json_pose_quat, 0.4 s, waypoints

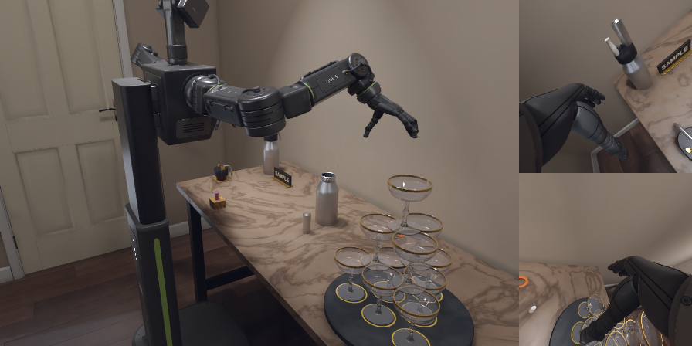R 439 -551 400, 5 -5 -100, 71 -70 7, 81, tips 13 -20 98, 17 97 101, 3 99 99, -11 100 96, -23 97 79. L 390 414 232, 0 0 -100, -100 0 0, 81, tips 13 10 103, 18 -89 104, 3 -90 105, -11 -90 102, -24 -88 86. Base. Camera -339 -1248 675, 45 82 -35, 87 -49 -2
{"right": {"position": [0.439, -0.551, 0.400], "rotation": [0.035, 0.922, 0.384, 0.014], "gripper": 0.081, "thumb": [0.013, -0.020, 0.098], "index": [0.017, 0.097, 0.101], "middle": [0.003, 0.099, 0.099], "ring": [-0.011, 0.100, 0.096], "little": [-0.023, 0.097, 0.079]}, "left": {"position": [0.390, 0.414, 0.232], "rotation": [0.001, 0.707, -0.707, -0.001], "gripper": 0.081, "thumb": [0.013, 0.010, 0.103], "index": [0.018, -0.089, 0.104], "middle": [0.003, -0.090, 0.105], "ring": [-0.011, -0.090, 0.102], "little": [-0.024, -0.088, 0.086]}, "base": [0.000, 0.000, 0.000]}

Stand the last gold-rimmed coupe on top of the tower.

{"right": {"position": [0.447, -0.532, 0.400], "rotation": [0.034, 0.916, 0.400, 0.014], "thumb": [0.012, -0.020, 0.097], "index": [0.018, 0.100, 0.098]}, "left": {"position": [0.389, 0.414, 0.232], "rotation": [0.002, 0.707, -0.707, 0.000]}}
